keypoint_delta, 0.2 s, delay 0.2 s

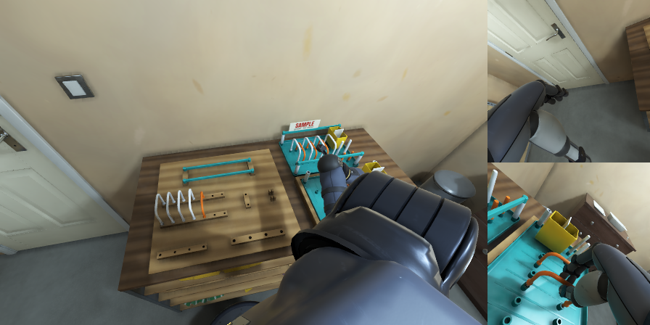R 409 645 441, 21 98 1, 96 -21 18, 5, tips 14 37 125, 23 57 125, 6 57 126, -10 39 63, -21 39 56. L -464 329 -31, 0 100 0, 66 0 -75, 96, tips 15 12 123, 21 -106 124, 4 -106 125, -13 -107 122, -28 -104 102. Base. Head -41 49. Camera 758, 0 75 66, 100 0 0

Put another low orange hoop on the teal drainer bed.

R500511500504500501494502500t501504499i500498499m500498499r500501500l500500500 L500500500 B500500500
